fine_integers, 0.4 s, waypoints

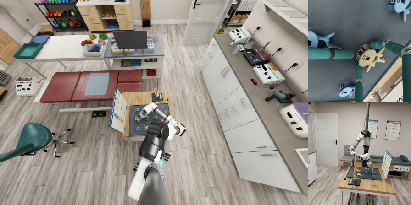R 312 -403 816, 35 14 -93, 86 34 38, 41, tips 0 -18 168, 28 15 201, -27 15 201. Base. Head -69 61. Camera -7 -70 2031, 17 -44 -88, -94 -35 0
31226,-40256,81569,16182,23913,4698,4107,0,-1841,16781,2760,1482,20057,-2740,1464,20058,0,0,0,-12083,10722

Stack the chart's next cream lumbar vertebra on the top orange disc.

31114,-40691,85360,16025,24022,4777,2608,0,-1838,16786,981,1306,19669,-965,1207,19669,-3,-7,-1,-12089,10721
